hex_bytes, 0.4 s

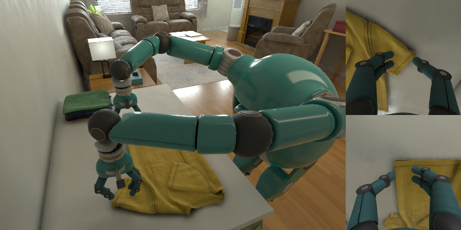R -182 502 677, 0 100 1, 93 0 38, 35, tips 0 -27 145, 12 25 146, -12 26 146. L -147 502 357, 0 100 0, -93 0 -37, 40, tips 0 29 145, 12 -28 147, -12 -28 147. Base. Camera 555, 0 56 83, 100 0 0

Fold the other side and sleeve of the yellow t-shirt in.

7F780E848800800800B868008008008008008008008008007E97EA844800800800AE7800800800800800800800800800800800800
